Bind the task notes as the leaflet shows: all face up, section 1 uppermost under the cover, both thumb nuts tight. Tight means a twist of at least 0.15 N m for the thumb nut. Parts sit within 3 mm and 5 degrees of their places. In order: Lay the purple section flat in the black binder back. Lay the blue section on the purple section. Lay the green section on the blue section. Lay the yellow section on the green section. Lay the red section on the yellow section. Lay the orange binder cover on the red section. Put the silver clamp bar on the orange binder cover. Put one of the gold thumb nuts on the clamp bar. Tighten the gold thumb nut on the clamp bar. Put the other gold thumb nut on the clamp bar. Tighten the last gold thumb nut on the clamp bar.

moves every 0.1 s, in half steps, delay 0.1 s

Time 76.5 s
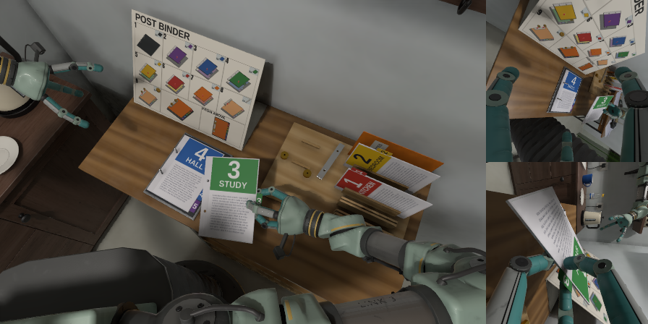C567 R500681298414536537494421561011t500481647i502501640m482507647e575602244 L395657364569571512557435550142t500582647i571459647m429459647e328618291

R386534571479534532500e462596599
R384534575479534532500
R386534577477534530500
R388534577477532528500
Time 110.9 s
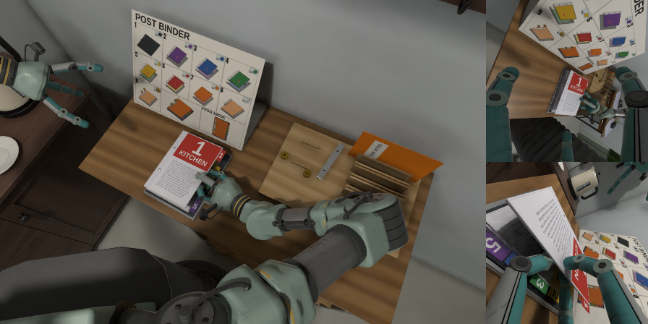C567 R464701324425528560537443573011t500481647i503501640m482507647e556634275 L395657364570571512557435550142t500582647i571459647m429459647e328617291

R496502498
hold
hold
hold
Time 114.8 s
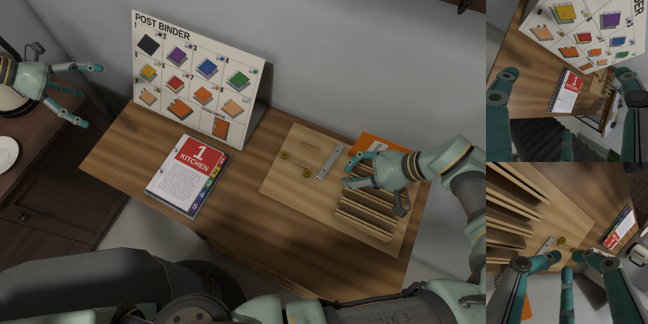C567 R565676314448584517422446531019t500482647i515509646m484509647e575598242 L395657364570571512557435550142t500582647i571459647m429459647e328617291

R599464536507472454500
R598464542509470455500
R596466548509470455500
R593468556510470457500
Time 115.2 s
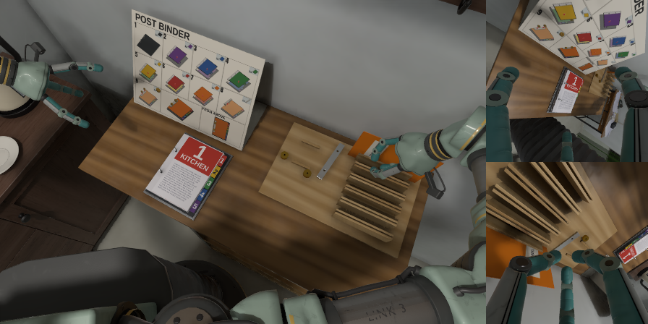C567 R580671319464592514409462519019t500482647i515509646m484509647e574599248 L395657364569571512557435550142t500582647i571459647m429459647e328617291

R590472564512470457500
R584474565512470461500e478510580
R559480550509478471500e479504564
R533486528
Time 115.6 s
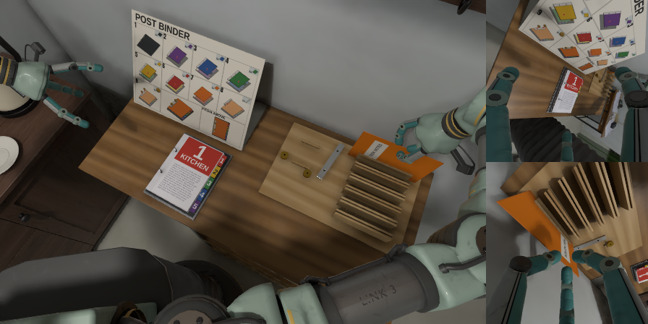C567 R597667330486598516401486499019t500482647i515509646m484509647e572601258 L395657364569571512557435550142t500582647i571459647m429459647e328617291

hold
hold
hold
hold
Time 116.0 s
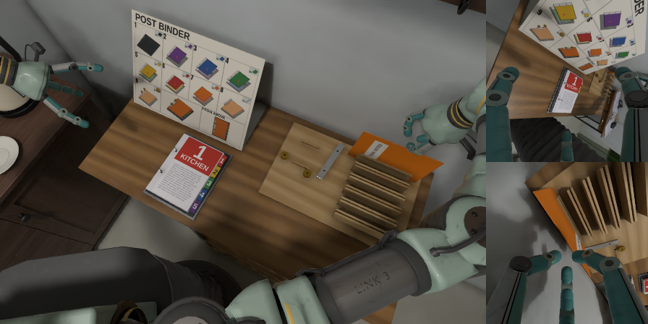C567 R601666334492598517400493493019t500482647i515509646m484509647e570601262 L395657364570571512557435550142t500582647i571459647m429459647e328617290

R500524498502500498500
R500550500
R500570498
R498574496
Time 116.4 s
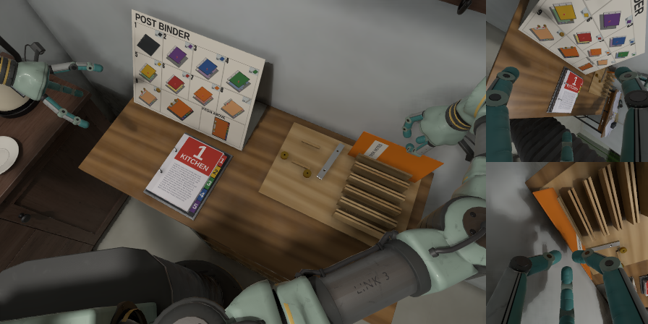C567 R602669334493598518400494493019t500482647i515509646m484509647e570602263 L395657364570571512557435550142t500582647i571459647m429459647e328617290

R495558489
R491538485
R491516485
hold
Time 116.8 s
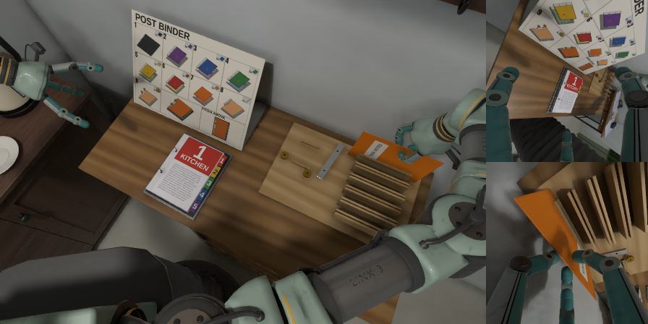C567 R602678334493598518400494493019t500482647i515509646m484509647e570605264 L395657364569571512557435550142t500582647i571459647m429459647e328617290

R495498493
hold
hold
hold
Ri487492493
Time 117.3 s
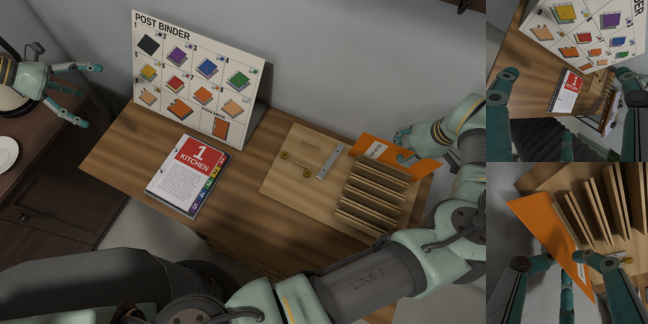C567 R601680333493598518400494493019t500482647i515509646m484509647e570605262 L395657364570571512557435550142t500582647i571459647m429459647e328617290

Ri486492492
Ri487492492
Ri487493491
Rt500501500i488493490
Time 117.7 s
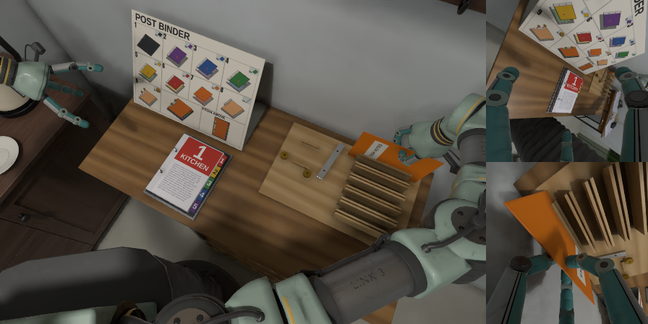C567 R601680333493598518400494493012t500482647i505502641m484508647e570605262 L395657364570571512557435550142t500582647i571459647m429459647e328617290

Ri488493490
Ri488494490m502501500
Ri488494490
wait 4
R496496496
hold
hold
hold
Ri488493490
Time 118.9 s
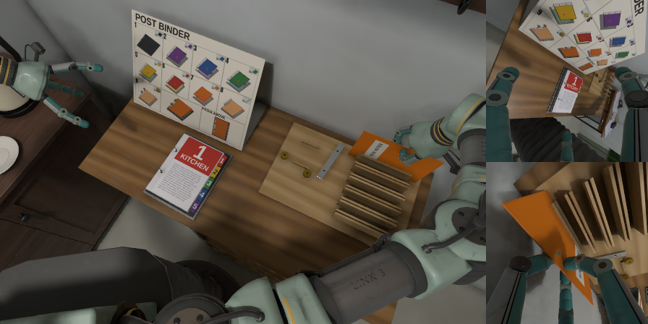C567 R601680333493598518400494493011t500481647i502501639m483507647e570605262 L395657364570571512557435550142t500582647i571459647m429459647e328617290

hold
hold
Ri488494490
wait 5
R496496496
hold
R496492496
R496488496
R496482496
R496474496
R498456496
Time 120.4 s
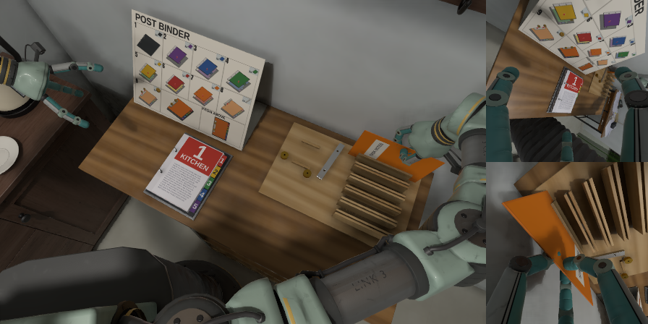C567 R601679332493598519400494493011t500481647i502501639m483507647e570604261 L395657364570571512557435550142t500582647i571459647m429459647e328617290

R496436496
R493418489
R486408478
R475404453
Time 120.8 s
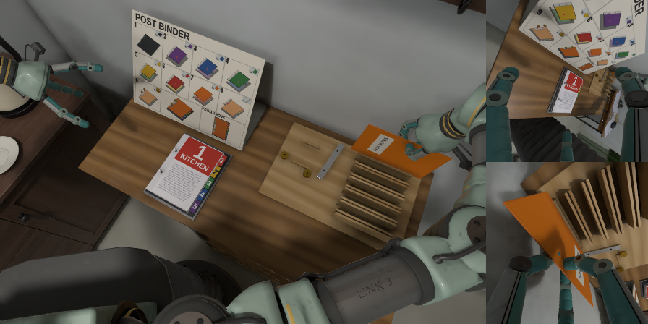C567 R601670332493598519400494493011t500481647i502501639m483507647e571602259 L395657364570571512557435550142t500582647i571459647m429459647e328617290

R463404432
R454404415m504502499
R453408411i490494491
R463432432
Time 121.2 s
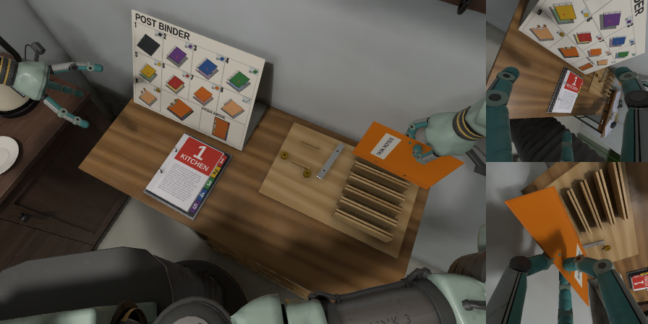C567 R596655322493598519400494493011t500481647i501501638m481506647e575597246 L395657364570571512557435550142t500582647i571459647m429459647e328617290

hold
R489482485
hold
R498496498
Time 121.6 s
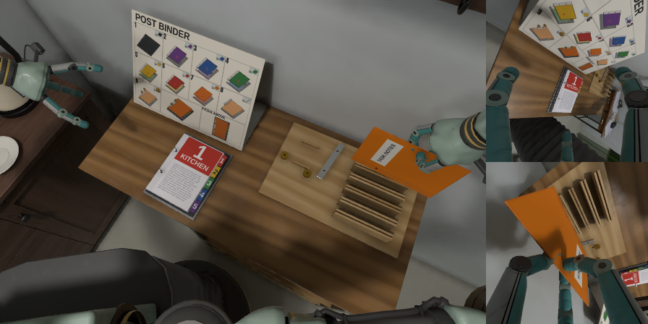C567 R592649316493598519400494493011t500481647i501501638m481506647e576595237 L395657364570571512557435550142t500582647i571459647m429459647e328617291

hold
R490498495500502502500
R460500498497510512500
R425504504494518523500
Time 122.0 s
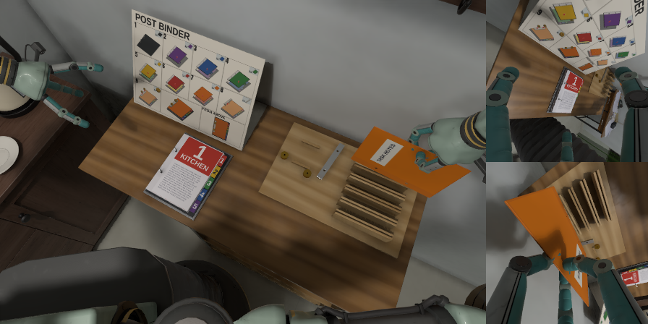C567 R592649316492598518400493494011t500481647i501501638m481506647e576595237 L395657364569571512557435550142t500582647i571459647m429459647e328617291

R399510506490524535500e500512516
R389516507490526541500
R389520503490528543500
R391524501489526545500
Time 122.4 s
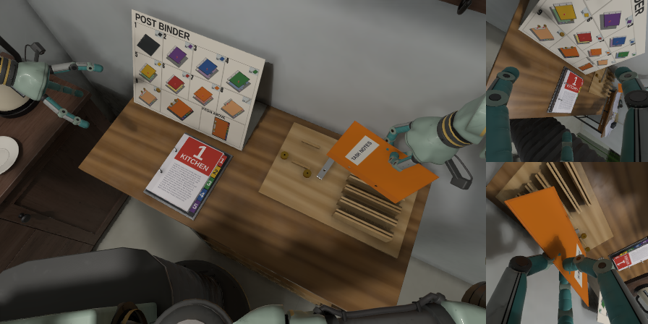C567 R577651316477596515403476507011t500481647i501501638m481506647e576596238 L395657364570571512557435550142t500582647i571459647m429459647e328618291

R396526497489526545500
R398530496489524545500
R400534496489524545500
R400536496489524545500
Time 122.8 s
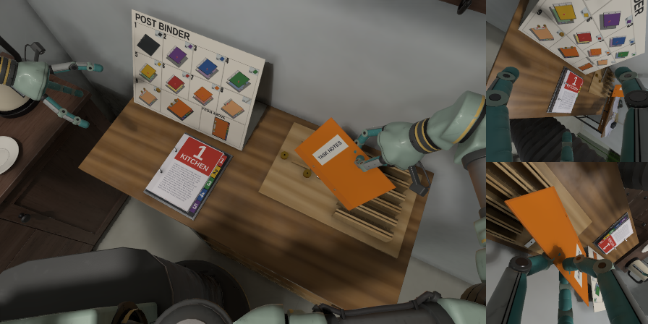C567 R562655316460590514412457520011t500481647i501501638m481506647e576597238 L395657364570571512557435550142t500582647i571459647m429459647e328618291

R400538496491526547500
R400540494491526547500
R402542494491526545500
R402544494491526545500
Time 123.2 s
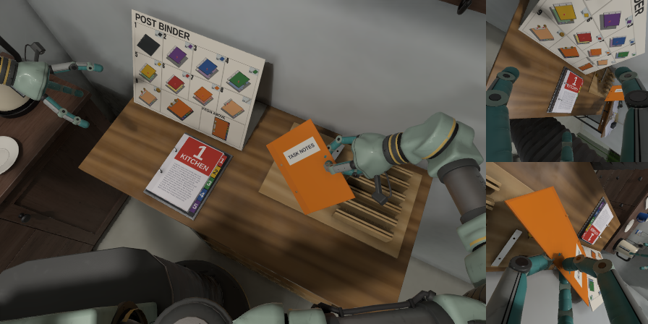C567 R546661316440579515428439534011t500481647i501501638m481506647e576598238 L395657364570571512557435550142t500582647i571459647m429459647e328618291

R400544494489526545500
R398546494489528545500
R396546495490528543500
R396548495490528543500
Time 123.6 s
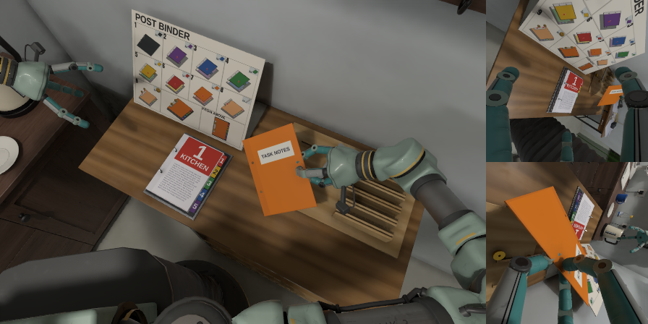C567 R528669315424561522454426548011t500481647i501501638m481506647e576599239 L395657364570571512557435550142t500582647i571459647m429459647e328618291

R394548497488530541500
R392548499488530541500
R387546501486532539500
R385546502484534537500e484534575
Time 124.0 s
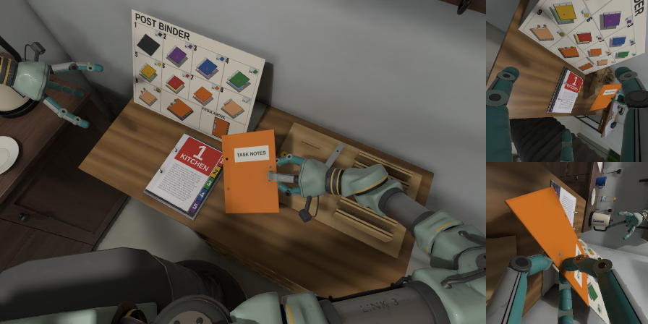C567 R513675315416547529476422557011t500481647i501501638m481506647e575602245 L395657364569571512557435550142t500582647i571459647m429459647e328618291

R381546504482536534500
R377546507481538532500
R374544509479538530500
R370542513477538528500
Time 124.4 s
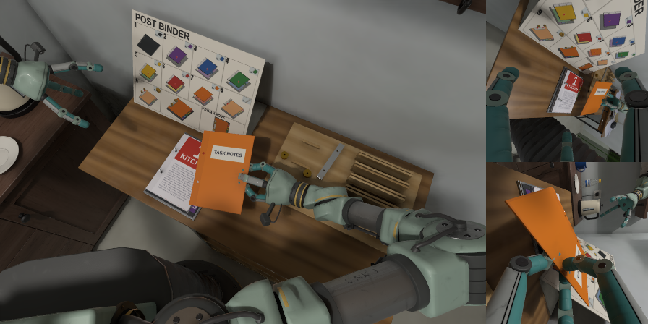C567 R495682317415533541503425566011t500481647i501501638m481506647e572608257 L395657364570571512557435550142t500582647i571459647m429459647e328617291

R370536517475538524500
R371532519474538521500
R391536519476530516500
R418542518483520510500
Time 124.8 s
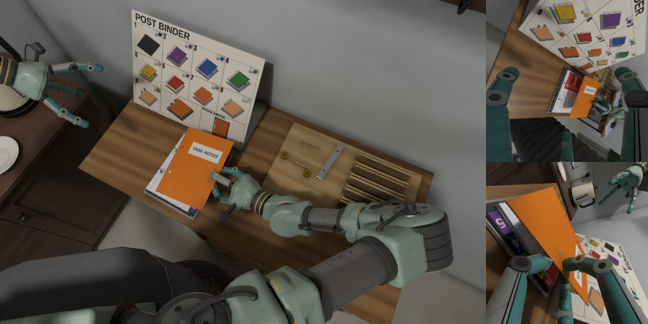C567 R472689320421527555529438572011t500481647i501501638m481506647e565622267 L395657364570571512557435550142t500582647i571459647m429459647e328617291

R450536515
hold
R490508503
R496500498500502500500
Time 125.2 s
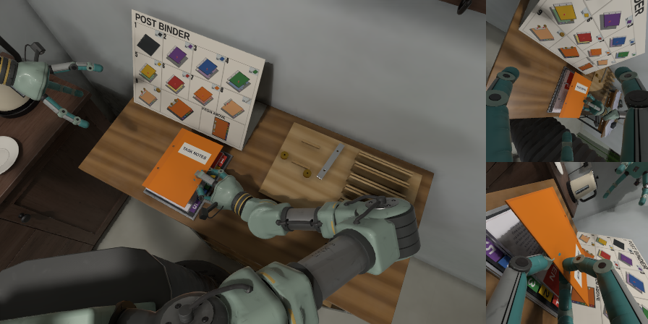C567 R464695322424528558536443574011t500481647i501501638m481506647e559631272 L394657364570571512557435550142t500582647i571459647m429459647e328617291

R498498498
hold
hold
R496504502500500498500
R496514504
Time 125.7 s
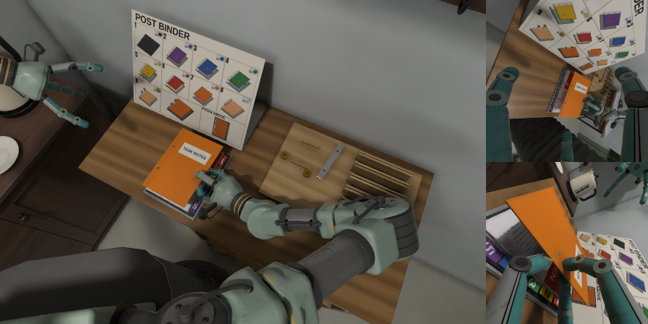C567 R464695323424528559536443574011t500481647i501501638m481506647e559632272 L394657364570571512557435550142t500582647i571459647m429459647e328617291

R496520504
R496520502500500498500
R498516500
R498514500498500498500
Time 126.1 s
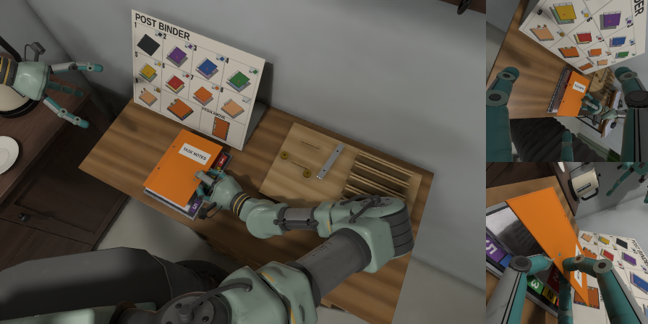C567 R463698323425529559536443574011t500481647i501501638m481506647e558633273 L394657364570571512557435550142t500582647i571459647m429459647e328617291

R498512500495502491500
R496510500491502485500
R496504498492500483500
hold
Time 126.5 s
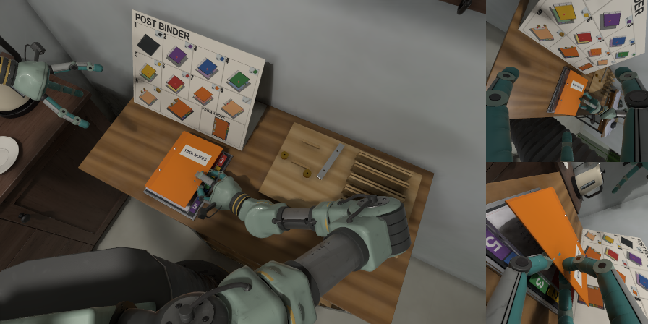C567 R463701324426533559534443575011t500481647i501501638m481506647e557634274 L395657364570571512557435550142t500582647i571459647m429459647e328617291

hold
hold
hold
hold
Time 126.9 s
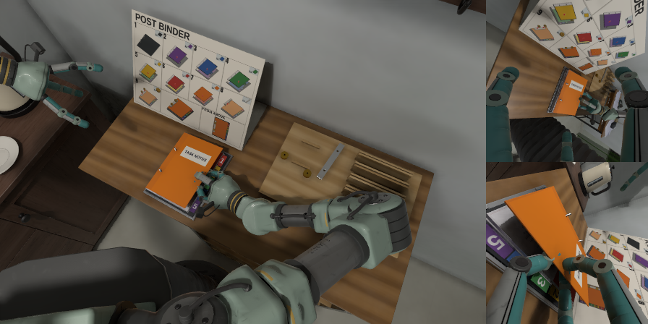C567 R463701324428538558531443576011t500481647i501501638m481506647e557633275 L394657364570571512557435550142t500582647i571459647m429459647e328617291

hold
hold
R500498498
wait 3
Ri491495492
Rt500501500i496498497m501501500
Rt500499500i501500500m499500500
Rt500498500i502501500m498501500
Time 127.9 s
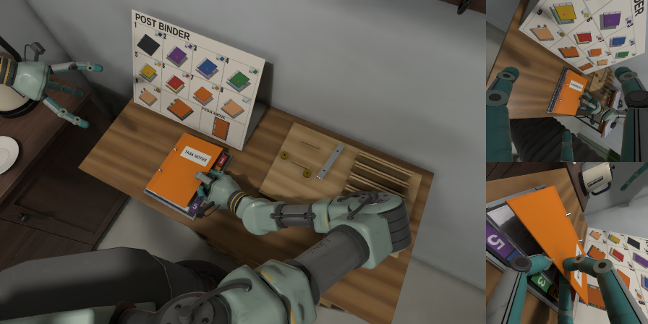C567 R463701324428538558531443576011t500481647i501501638m481506647e557633275 L394657364570571512557435550142t500582647i571459647m429459647e328617291

Rt500496500i503501500m497502500
Rt500496500i503502500m496503500
Rt500492499i513508504m494506499
Rt500495499i516509506m496506499
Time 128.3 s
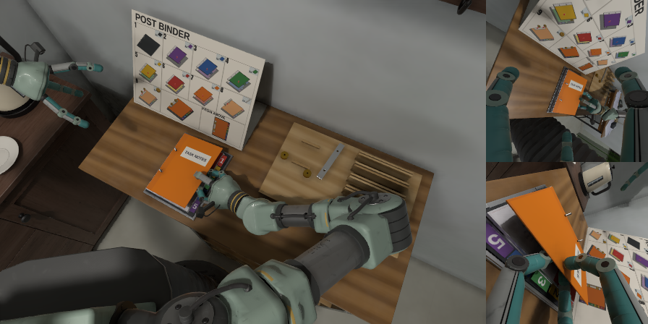C567 R463701324428538558531443576020t500476647i505503639m477508647e557633274 L395657364570571512557435550142t500582647i571459647m429459647e328617291

Ri515509506
Ri510506504m500503500
hold
Ri504502501
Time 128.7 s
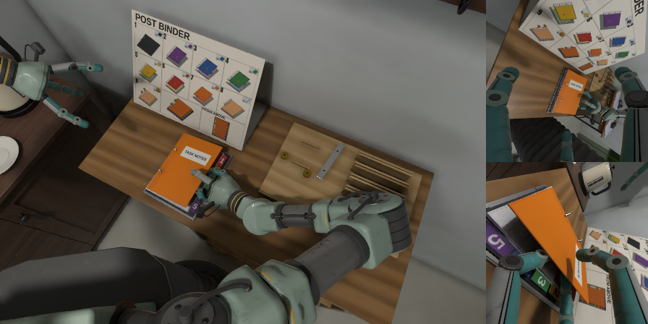C567 R463701324428538558531443576038t500472646i520512645m474513646e557633274 L395657364570571512557435550142t500582647i571459647m429459647e328617291

Ri502501501
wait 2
R503496494
R507494491
R514488485
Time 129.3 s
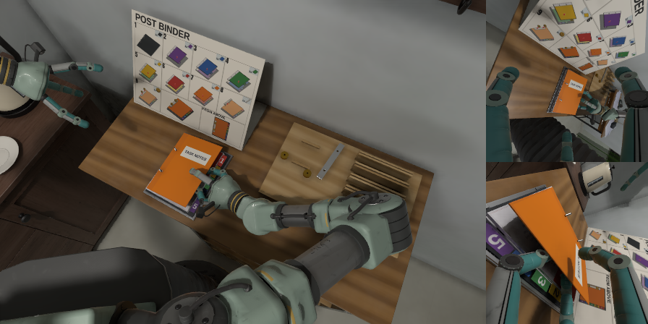C567 R464701324428538558531443576040t500472646i524514646m474514646e557633274 L395657364570571512557435550142t500582647i571459647m429459647e328617291

R522484480
R529482475
R535480471502498500500
R552478467506490497500
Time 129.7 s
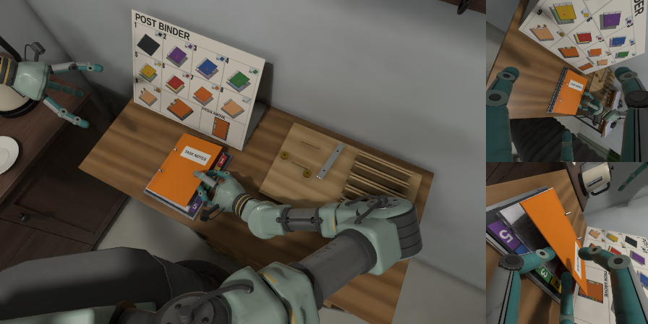C567 R467700321428538558531443576040t500472646i524514646m474514646e560631272 L395657364570571512557435550142t500582647i571459647m429459647e328617291

R574474463513480493500m501500500
R597472460517472488500
R613470459518468480500
R622470462517468474500
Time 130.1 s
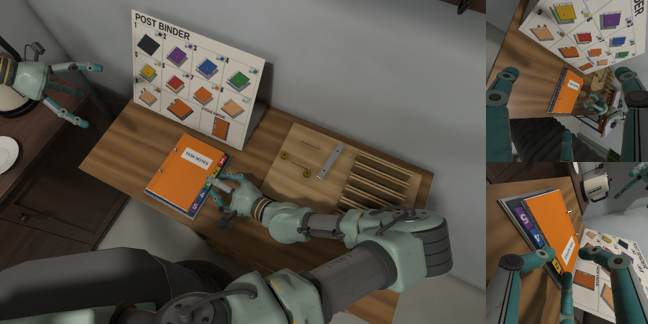C567 R479695316424537553521437575040t500472646i524514646m475514646e566623265 L394657364570571512557435550142t500582647i571459647m429459647e328617291

R626470469513470469500
R623472474511472467500
R618474482508476463500
R612478487504480460500
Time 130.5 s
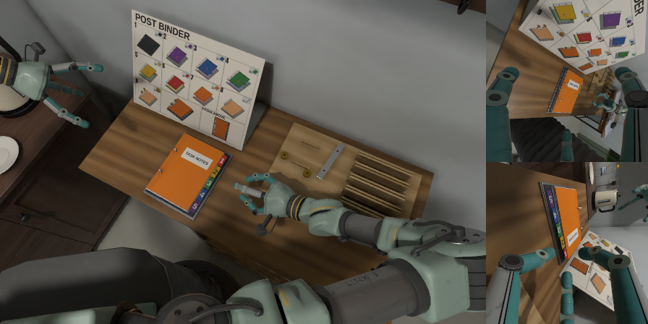C567 R499691311422545544499429571040t500472646i524514646m475514646e572610255 L395657364570571512557435550142t500582647i571459647m429459647e328617291

R609480495500482458500
R608484503499484456500
R609484511497486453500
R611488517495486449500
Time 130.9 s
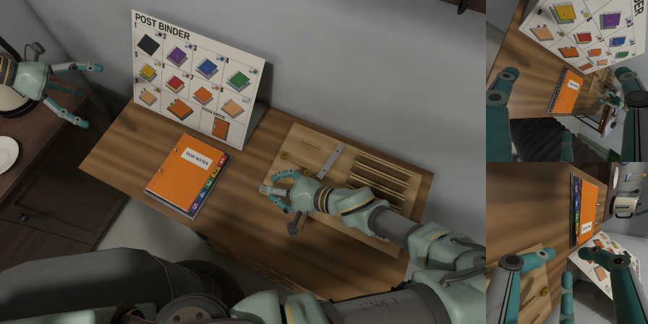C567 R516689311430561537476431568040t500472646i524514646m475514646e575602244 L395657364570571512557435550142t500582647i571459647m429459647e328617291

R608490523493488447500
R606496529491488447500
R599500536489488447500
R594504544487488446500
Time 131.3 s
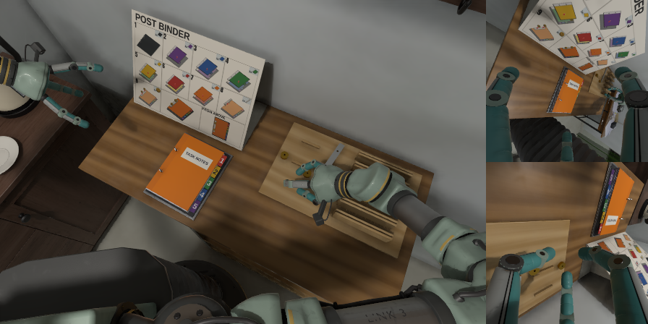C567 R533688315447579530454443568040t500472646i524514646m475514646e575598242 L395657364570571512557435550142t500582647i571459647m429459647e328617291

R587508549485488446500
R583512557485488448500
R576518564483486450500
R569526571481484452500
